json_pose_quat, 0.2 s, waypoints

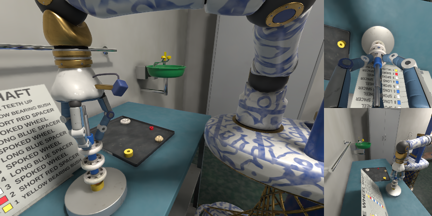R 414 417 166, -1 -1 -100, 36 93 -1, 23, tips 0 -20 146, 17 10 147, -17 10 146. Base. Camera 147 603 338, 41 -85 -34, -90 -44 1
{"arm": {"position": [0.414, 0.417, 0.166], "rotation": [0.003, -0.181, -0.983, 0.004], "gripper": 0.023, "thumb": [0.000, -0.020, 0.146], "index": [0.017, 0.010, 0.147], "middle": [-0.017, 0.010, 0.146]}, "base": [0.000, 0.000, 0.000]}

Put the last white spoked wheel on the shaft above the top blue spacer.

{"arm": {"position": [0.414, 0.416, 0.198], "gripper": 0.047, "thumb": [0.000, -0.034, 0.146], "index": [0.030, 0.017, 0.147], "middle": [-0.029, 0.017, 0.146]}, "base": [0.001, 0.000, 0.000]}
